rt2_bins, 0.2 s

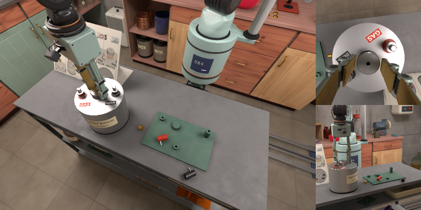R 689 -320 210, 0 0 -100, -25 -97 0, 64. Camera 960 50 671, -53 -22 -82, -40 92 1

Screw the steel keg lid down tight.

0 128 128 128 128 128 130 152
